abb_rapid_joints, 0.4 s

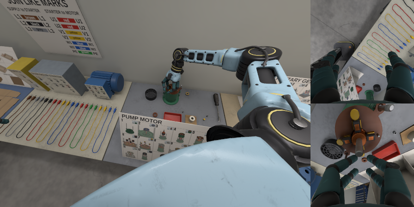R joints 83 58 -103 80 -69 72 -2, 482 -303 151, -14 31 -94, -95 -30 4, 19, tips 18 -18 131, 19 18 131, -19 17 131, -19 -17 131. L joints 136 83 -123 113 -80 100 29, 399 383 354, 0 0 -100, 100 0 0, 112, tips 19 66 131, 19 -66 131, -19 -66 131, -19 66 131. Torso joints 849. Base. Head -26 57. Camera 116 -30 685, 48 -24 -84, -43 -90 0
T_ROB_R: MoveAbsJ [83.1,58.4,-103.3,80.3,-69.4,72.2,-1.6], vmax, fine, tool0;
T_ROB_R: g_MoveTo 19.3;
T_ROB_R: Set_thumb [18.4,-17.7,131.0];
T_ROB_R: Set_index [18.6,17.8,131.1];
T_ROB_R: Set_middle [-18.6,17.0,131.2];
T_ROB_R: Set_ring [-18.6,-17.3,131.0];
T_ROB_L: MoveAbsJ [136.2,82.6,-123.1,112.8,-80.0,99.8,29.4], vmax, fine, tool0;
T_ROB_L: g_MoveTo 111.7;
T_ROB_L: Set_thumb [18.6,66.1,131.0];
T_ROB_L: Set_index [18.6,-66.1,131.0];
T_ROB_L: Set_middle [-18.6,-66.1,131.0];
T_ROB_L: Set_ring [-18.6,66.1,131.0];
Set_torso [849.1];
Set_base [0.0,0.0,0.0];
Set_head [-25.8,57.3];

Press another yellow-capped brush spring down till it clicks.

T_ROB_R: MoveAbsJ [83.3,58.5,-103.2,80.4,-69.3,72.6,-1.5], vmax, fine, tool0;
T_ROB_R: g_MoveTo 12.4;
T_ROB_R: Set_thumb [18.4,-12.7,131.0];
T_ROB_R: Set_index [18.6,12.8,131.1];
T_ROB_R: Set_middle [-18.6,12.0,131.2];
T_ROB_R: Set_ring [-18.6,-12.4,131.0];
Set_base [-0.1,0.0,0.0];
Set_head [-25.6,57.3];
